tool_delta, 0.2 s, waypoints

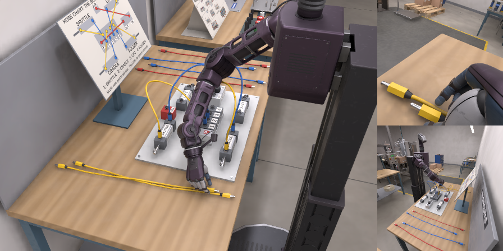R 61 960 835, 43 89 -11, -21 -2 -98, 14, tips 12 21 105, 13 58 105, 5 36 62, -8 34 56, -18 32 50. Base. Camera 1839, 0 64 77, 100 1 0

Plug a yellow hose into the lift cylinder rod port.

R503496501500500500499t500500500i500500500m500500501r500500500l500500500 B500500500
